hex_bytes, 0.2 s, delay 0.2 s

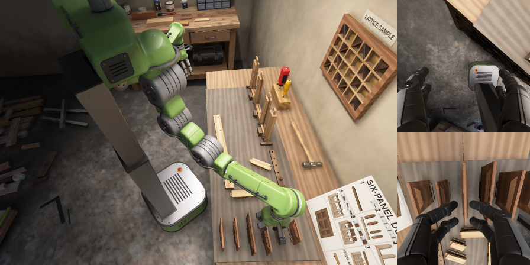R 212 849 203, -1 100 1, -100 -1 -1, 21, tips 19 -18 147, 18 19 147, -18 19 147, -18 -18 147. L -162 758 1130, 0 100 0, 58 0 -81, 126, tips 18 74 147, 18 -74 147, -18 -74 147, -18 74 147. Base. Camera 989, -6 78 62, 100 8 0

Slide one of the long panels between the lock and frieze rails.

80D7FF80280A7FF7FED5A8008008008008008008008008008008008008007FC801800800800000800800800800800800800800800800800800800800800
